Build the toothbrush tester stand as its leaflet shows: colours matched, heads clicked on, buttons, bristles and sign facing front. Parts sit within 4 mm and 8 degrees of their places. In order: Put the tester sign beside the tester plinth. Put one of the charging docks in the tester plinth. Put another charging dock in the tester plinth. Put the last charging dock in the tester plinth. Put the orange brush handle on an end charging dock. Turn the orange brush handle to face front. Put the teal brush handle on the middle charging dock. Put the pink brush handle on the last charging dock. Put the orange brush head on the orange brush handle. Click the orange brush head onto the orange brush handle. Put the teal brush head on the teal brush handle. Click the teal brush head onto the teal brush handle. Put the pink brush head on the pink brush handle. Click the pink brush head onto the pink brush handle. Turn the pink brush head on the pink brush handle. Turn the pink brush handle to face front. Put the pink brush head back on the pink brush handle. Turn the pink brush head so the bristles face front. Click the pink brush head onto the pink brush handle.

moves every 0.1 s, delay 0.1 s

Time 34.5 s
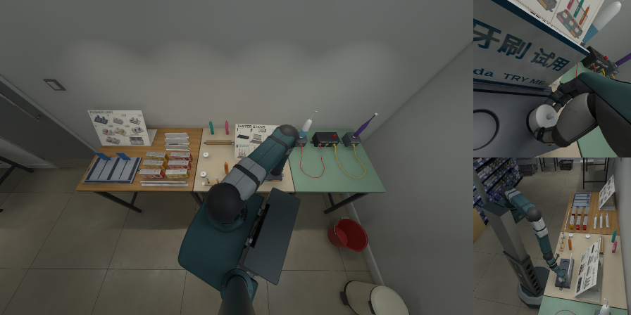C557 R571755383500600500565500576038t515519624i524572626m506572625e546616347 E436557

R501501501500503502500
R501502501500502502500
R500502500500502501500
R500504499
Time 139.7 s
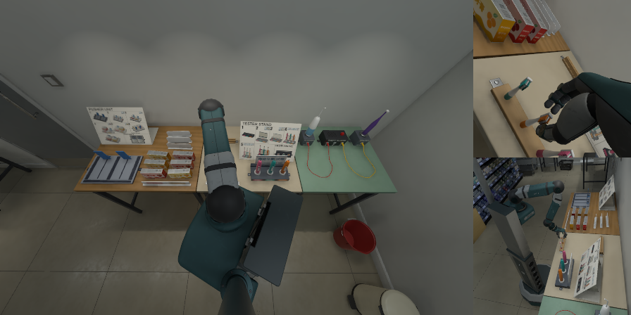C557 R473737361510599503468500595030t515525625i524569625m506569625e474601366 E436557

R500521500
R500516500
R500509499
hold
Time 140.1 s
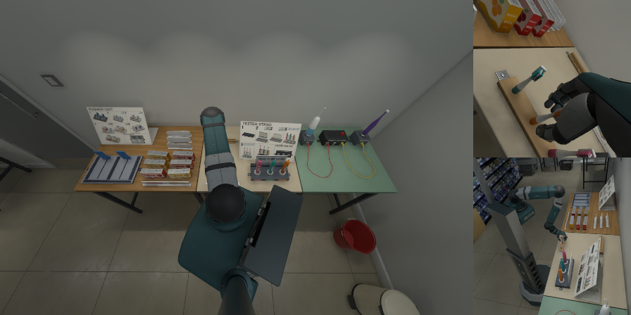C557 R473745361510599503468500595030t515525625i524569625m506569625e474610366 E436557

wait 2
Rt500506500i500496500m500495500
hold
Rm500495500
Rt500505500i500496500m500495500
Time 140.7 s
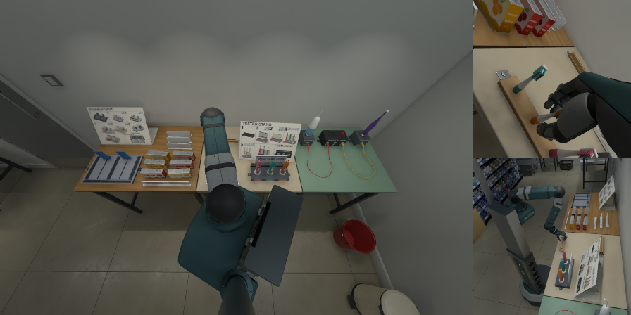C557 R473745361510599503468500595023t515528625i524567625m506566625e474611366 E436557

Rt500505500m500495500
Ri500496501m500495500
Rt500505500i500496500m500495500
Rt500505500i500495500m500495500
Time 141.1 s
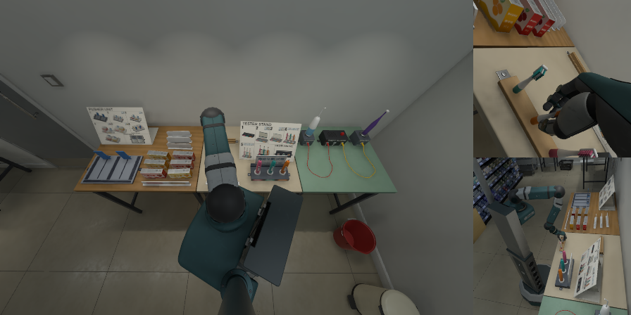C557 R473745361510599503468500595013t515534625i524563625m506560625e474611366 E436557

Rt500505500i500494500m500495500
Rt500505500i500495500m500494500
Rt500502500i500495500m500499500
R500500500t500500499i500494500m500500499
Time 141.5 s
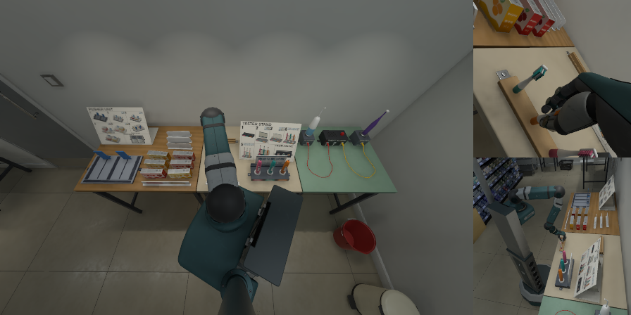C557 R473745361510599503468500595003t515539625i524557626m507556626e474611366 E436557

Rt500504499i500499500m500496499
Rt500507498i499499499m500494498
hold
Rm499496498
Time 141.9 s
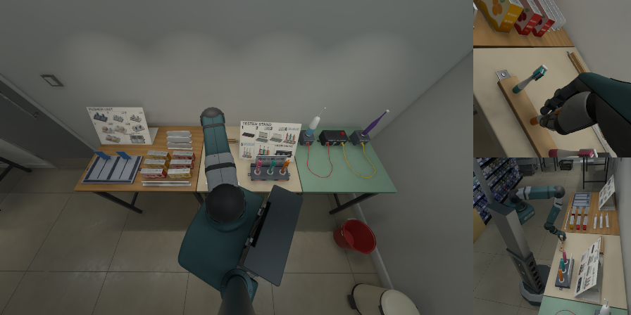C557 R473745361510599504468500595000t516539625i524555626m507555626e474611366 E436557

Rt500505499i500498499
hold
hold
R500488500
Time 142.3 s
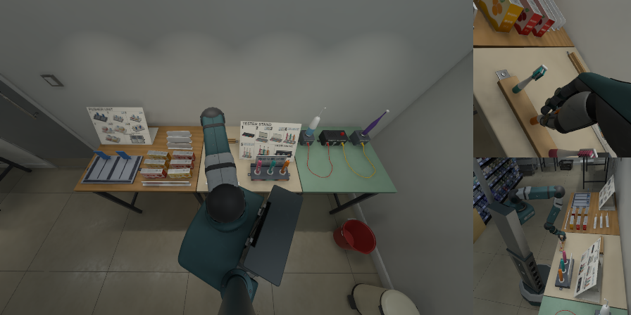C557 R473745361510599504468500595000t516541625i524555625m506555626e474611367 E436557

R500476502
R501469508501501500500
R504468515501502500500
R506467525500503500500
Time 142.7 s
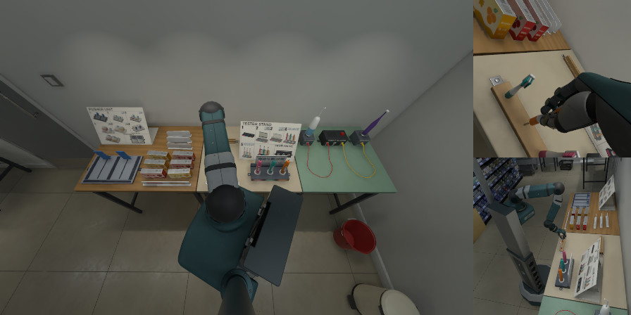C557 R473736362510599504468499595000t516541625i524555625m506554626e474602366 E436557

R508466533500504500500
R510467538500505500500
R511468542500505500500
R511469543500505500500
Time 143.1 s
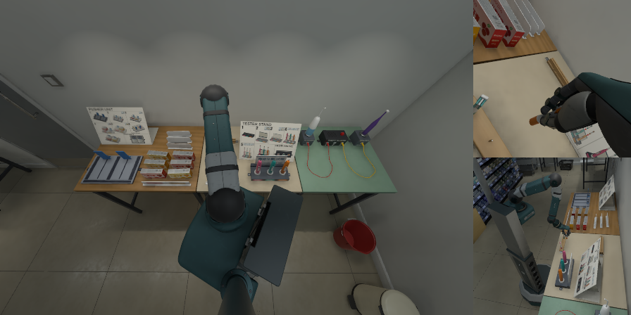C557 R476722376510599504474499597000t516541625i524555625m506554626e480583363 E436557

R512469544500504500500
R512469545500504500500
R512469544501504500500
R511469543501503500500
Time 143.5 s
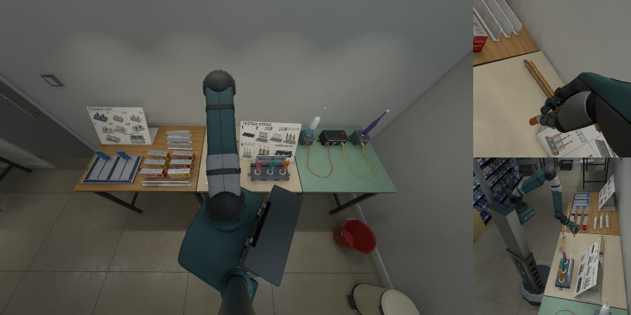C557 R481708395510599503481499598000t516541625i524555625m506554626e485568356 E436557

R511470543500503500500
R511472541500503500500
R510474537501503500500
R508480528
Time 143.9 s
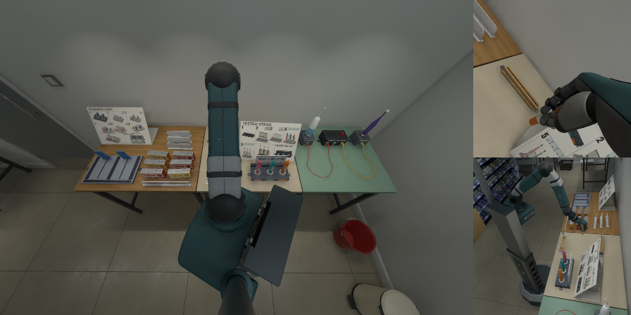C557 R486695414510599503485499599000t516541625i524555625m506554626e489561352 E436557

R505486519
R503492510
R501498503
hold
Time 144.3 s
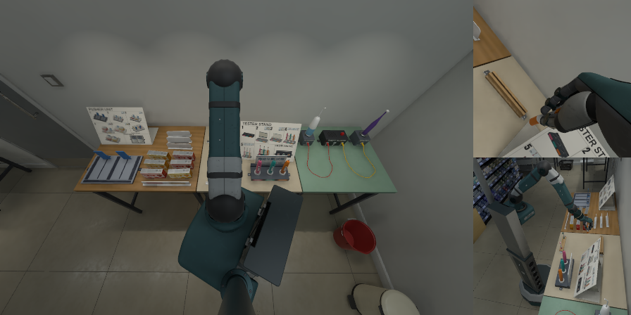C557 R488688423510599503487498599000t516541625i524555625m506554626e490559350 E436557

hold
hold
B495500500
B486500500
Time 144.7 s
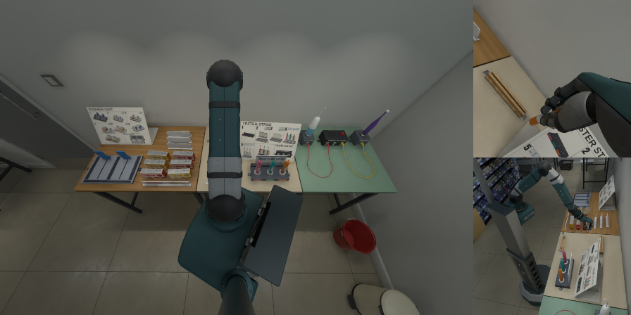C557 R488689423510599503487498599000t516541625i524555625m506554626e490559351 E436557

B476500500
B467500500
B459500500
B451500500
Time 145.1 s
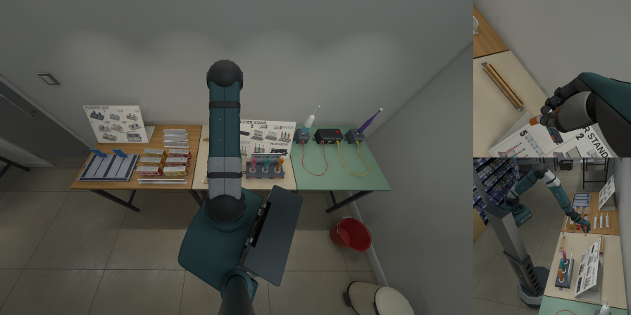C557 R488689423510599503487498599000t516541625i524555625m506554626e488559352 E436557

B445500500
B440500499
B436500499
B434500500
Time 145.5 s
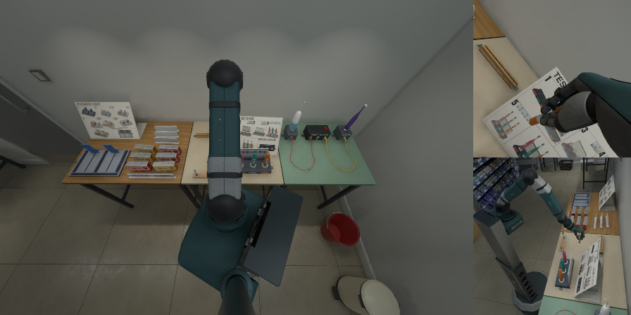C557 R488689423510599503487498599000t516541625i524555625m506554626e487559352 E436557

B432500500
B432500500
B435500500
B438500500
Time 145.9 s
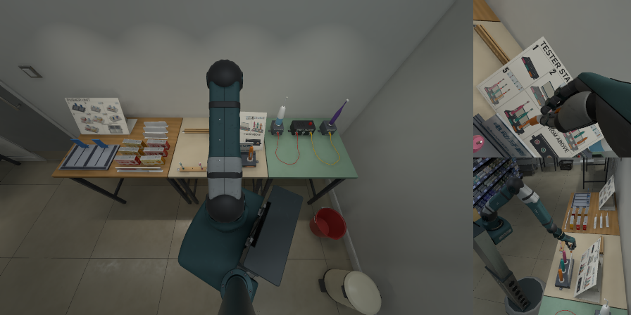C557 R488689423510599503487498599000t516541625i524555625m506554626e487559352 E436557

B443500500
B449500500
B456500500
B464500500
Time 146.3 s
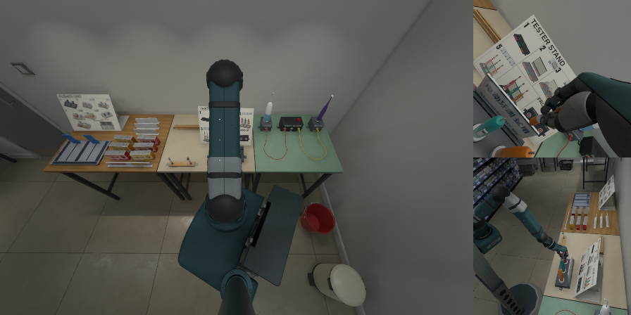C557 R488688423510599503487498599000t516541625i524555625m506554626e487559352 E436557

B473500500
B482500500
hold
hold
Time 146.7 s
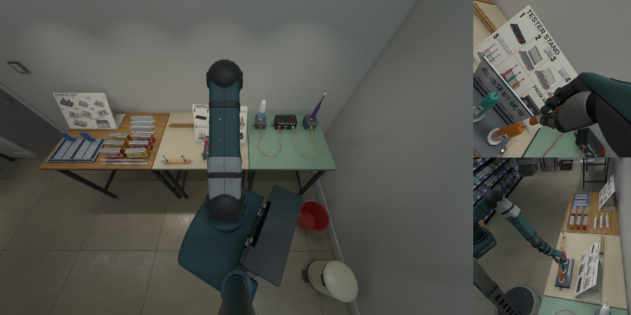C557 R488688423510599503487498599000t516541625i524555625m506554626e489559351 E436557

hold
hold
hold
hold
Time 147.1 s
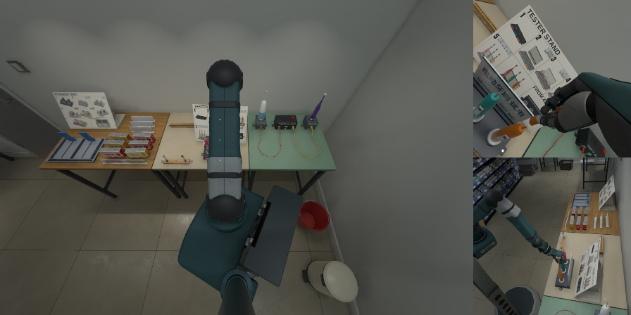C557 R488689423510599503487498599000t516541625i524555625m506554626e490559351 E436557

hold
R493497503501499500500
R488494506502498501500
R486496507503498501500
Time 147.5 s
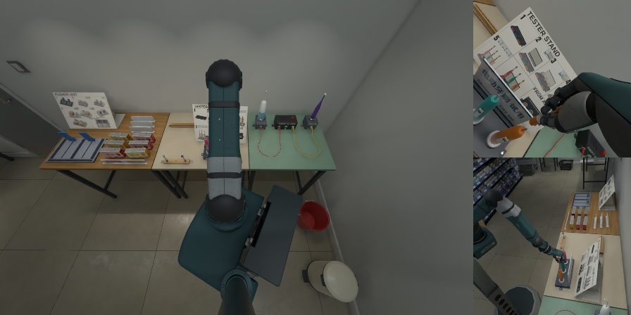C557 R486688424510599505486497599000t516541625i524555625m506554626e490559350 E436557

R485501506503498501500
R490502503
R497501501501499500500
hold
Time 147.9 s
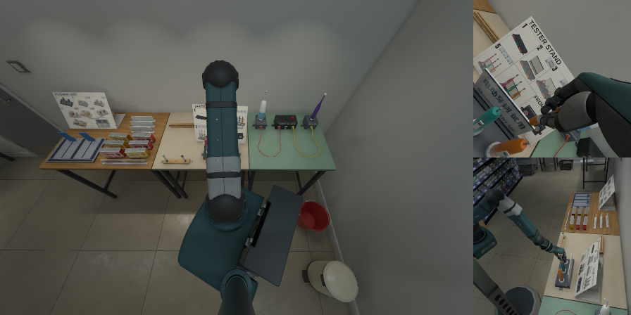C557 R482688426509599508484494598000t516541625i524555625m506554626e487560351 E436557

hold
R499500500 B499500500
B490500500
B477500500
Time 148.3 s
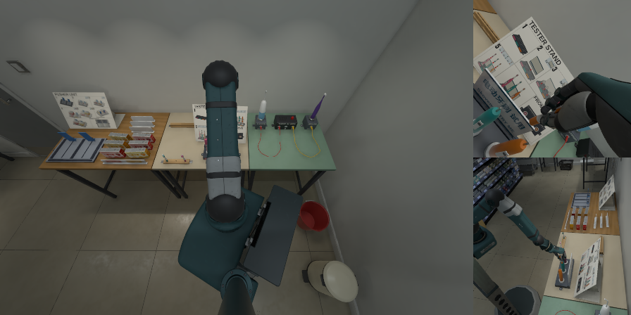C557 R482688426509599508484493598000t516541625i524555625m506554626e487560351 E436557

B467500500
B467500500
B479500500
hold
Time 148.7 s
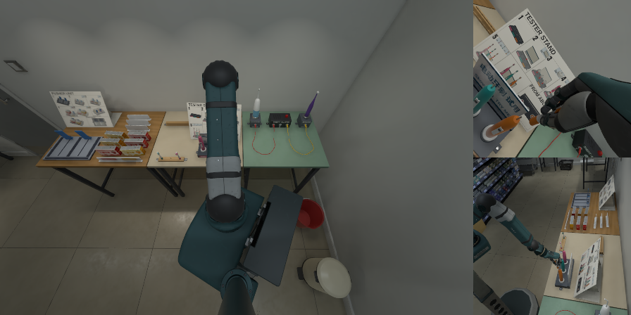C557 R481687427509599509484493598000t516541625i524555625m506554626e484560353 E436557

hold
hold
hold
hold
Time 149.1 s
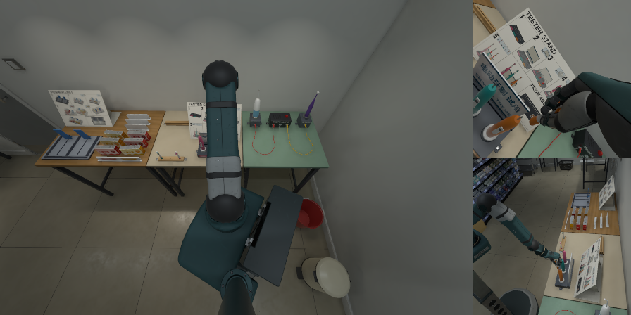C557 R482688426509599508484493598000t516541625i524555625m506554626e487560351 E436557

hold
hold
R492504504500499500500
R487508507500497500500
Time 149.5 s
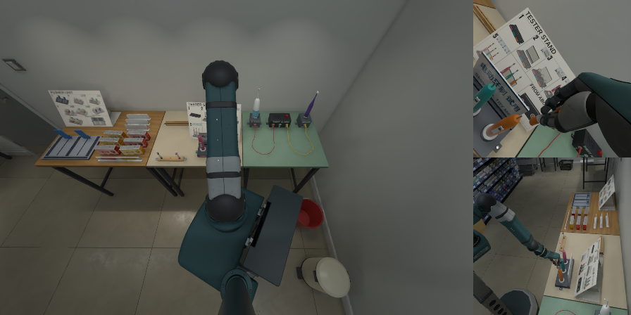C557 R481688427509599508483493598000t516541625i524555625m506554626e487560351 E436557

R488512507
R492514504500499500500
R497509501
hold
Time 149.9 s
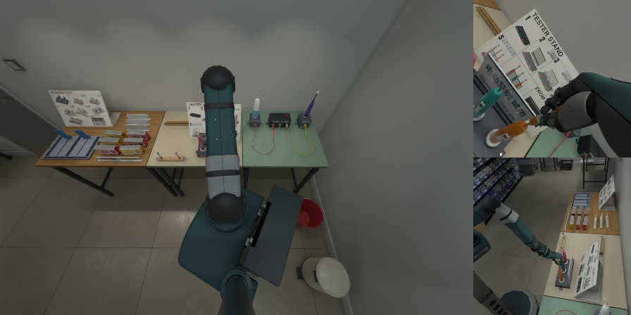C557 R477693429509599508480494598000t516541625i524555625m506554626e485565354 E436557

R500500499
hold
hold
hold
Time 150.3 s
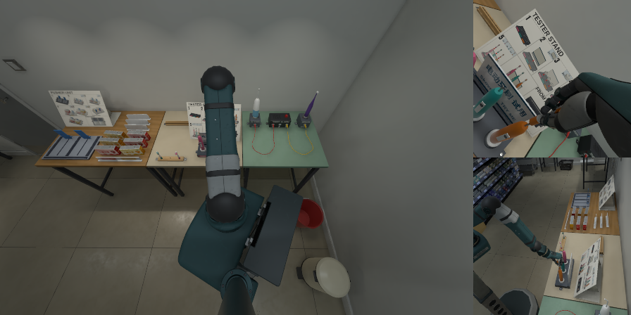C557 R477693429509599508481493598000t516541625i524555625m506554626e485565355 E436557

R501501500500499499500
R501503500
R500504500500499499500
R500503500
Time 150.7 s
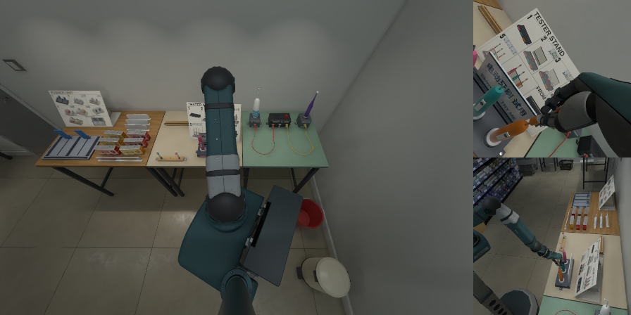C557 R477694429510599508479494598000t516541625i524555625m506554626e485566355 E436557

R500503500
R500504500t500505498
R500504500m500496498
R500504499t500505498i499498499
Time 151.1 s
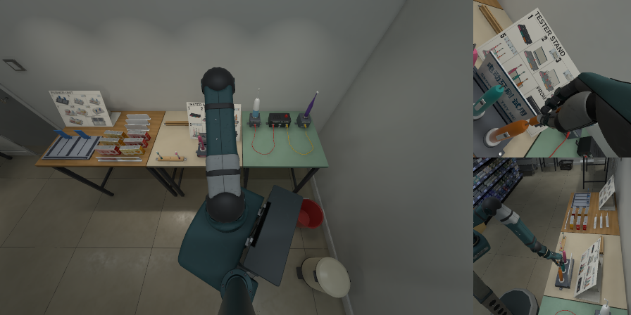C557 R477695429510599509479493598000t516542624i524555625m506554626e484567356 E436557

hold
hold
R500500500
R500497500
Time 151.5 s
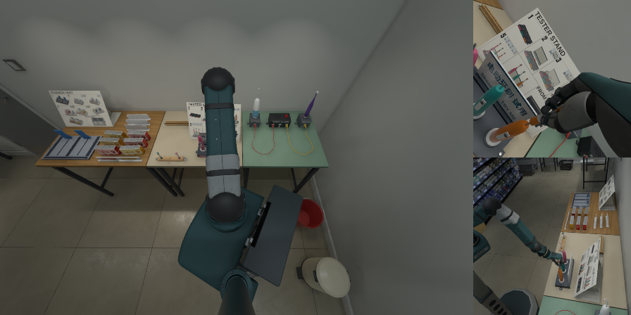C557 R477695429510599509479493598000t516542624i524555625m506553625e484567356 E436557

R500497500
Rt500503499m500497499
hold
hold
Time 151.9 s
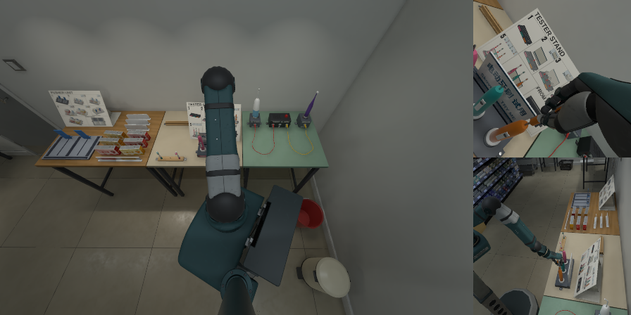C557 R477694429510599509479494598000t516542624i524556625m506553625e485566355 E436557

R499501499501499500500
R499501498501499499500
R499502499
R500503500
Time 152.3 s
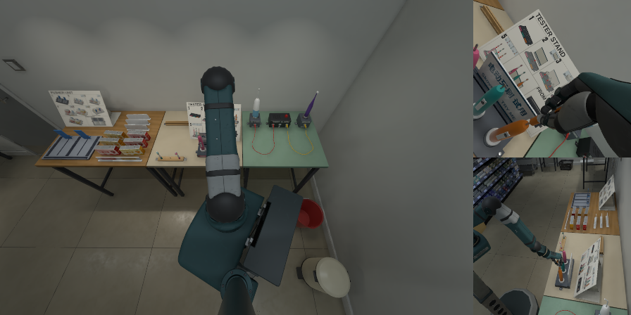C557 R477694429511599510478493597000t516541624i524555625m506553625e484566355 E436557

R500504500
R500503500
hold
hold
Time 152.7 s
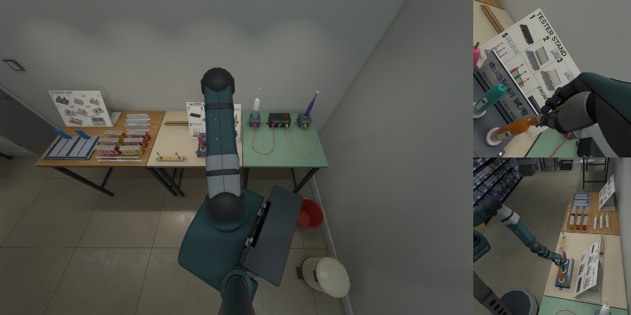C557 R477696429511599510478493597000t516541624i524555625m506553626e484567355 E436557

R500503500t500506498
R500506500t500509497i499495499m500495498
R500508500500500500500t500511496m500494497
R500510500t500512496i498494498
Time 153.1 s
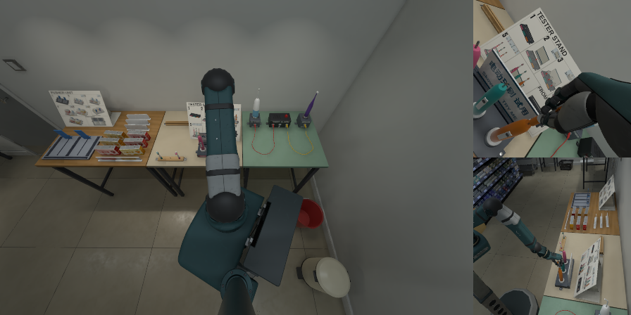C557 R477697429511599510478493597000t516542624i524555625m506553625e484568356 E436557

R500510500t501514495i498493497m499493496
R500509499t501515494m499493496
R500511499
R500512499
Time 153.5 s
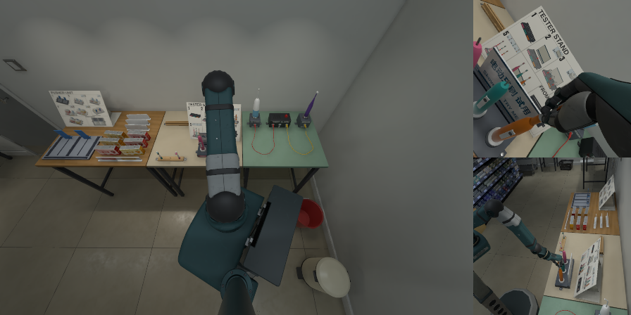C557 R477699429510599510478492597000t516546623i524555625m505551624e484570358 E436557

R500511499
hold
hold
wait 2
R502504499
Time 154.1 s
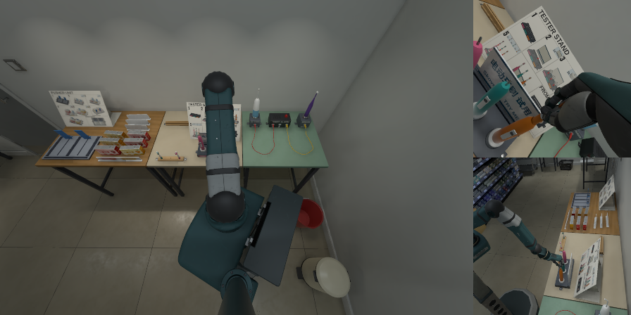C557 R476700430510599511478491597000t516548622i524555625m505551623e484571358 E436557

R502501499t501509496m500495498
R501500500t500501499i499498499m500501500
Rt499487502i500507500m501511501
Rt499478502i501513500m501515501
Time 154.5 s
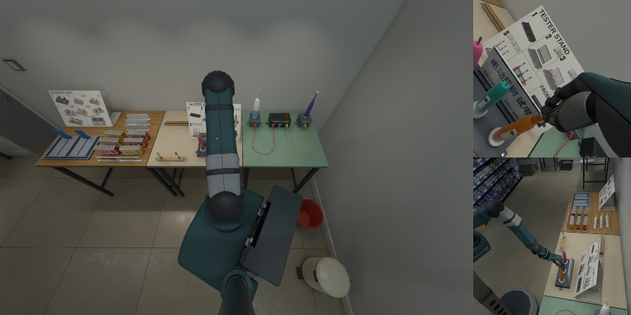C557 R476699429510599510478493597000t516548622i524555625m505551624e484570357 E436557

Rt499478502i501514500m501518501
Ri500510500m501515501
Ri498506500m502511501
Ri497504500m502508501
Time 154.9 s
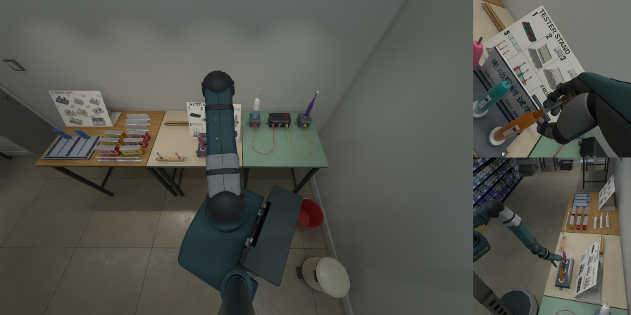C557 R476700429510599510478493597027t515526624i526570625m506568624e484570357 E436557

Ri497502500
Ri496500500
Ri496499500m502503502
Ri496498500
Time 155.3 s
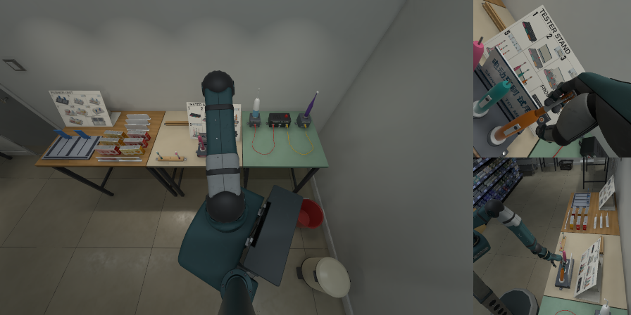C557 R476700429510599509478493597033t515524624i525573625m506572624e484570357 E436557

Ri496497500
Rm502503502
R502501499502500500500i496496500m503503502
R503502497504500500500m503503502
